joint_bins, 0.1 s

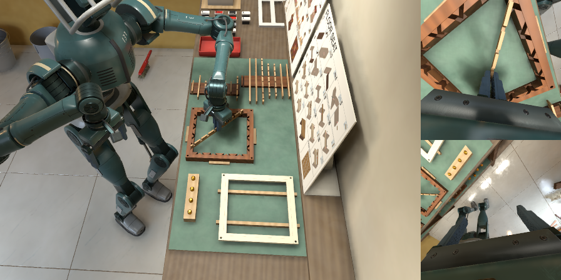R joints 127 66 -96 113 -65 109 -129, 360 -298 1188, 0 0 -100, 0 -100 0, 110. L joints 78 37 -91 101 -101 84 -40, 449 137 905, 0 0 -100, -96 26 0, 5. Torso joints 431. Base. Camera 972 -673 2057, -35 51 -79, 84 55 -2

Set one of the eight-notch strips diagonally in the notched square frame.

128 128 128 128 128 128 128 255 127 128 128 127 127 127 128 0 128 128 128 128
